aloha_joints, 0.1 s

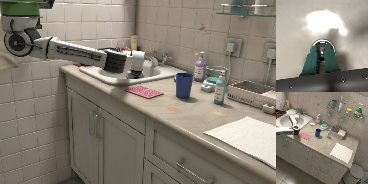R joints 39 79 -95 90 85 -62 164, 953 73 724, 16 36 -92, 91 -41 0, 16. Torso joints 250. Camera 41 -1123 1204, 59 74 -31, 79 -61 4
[0.682, 1.373, -1.662, 1.565, 1.480, -1.090, 2.869, 0.17, 0.250]

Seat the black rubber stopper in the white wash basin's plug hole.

[0.684, 1.370, -1.664, 1.566, 1.478, -1.089, 2.868, 0.32, 0.250]
